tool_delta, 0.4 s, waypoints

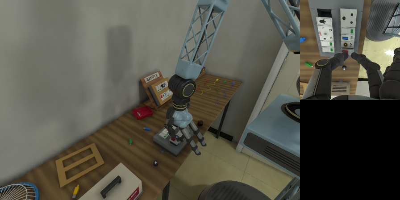R 122 532 510, 1 100 0, 75 0 -66, 7, tips 0 -17 176, 30 124 157, 0 13 178, -30 125 157. Camera 1431, -1 53 85, 100 2 0

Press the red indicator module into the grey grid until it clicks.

R500501512500500500494t500508500i500500500m500494500r500500500
